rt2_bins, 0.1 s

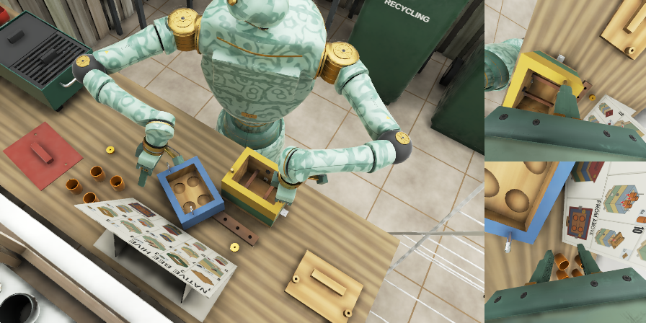R 517 -260 122, 42 -21 -88, 90 0 43, 46. L 498 167 184, 0 0 -100, 100 -5 0, 0. Base. Camera 940 78 1175, -47 -5 -88, -22 97 7

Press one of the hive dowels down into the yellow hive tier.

0 130 136 127 141 135 112 148 128 128 128 128 128 128 254 128 128 128
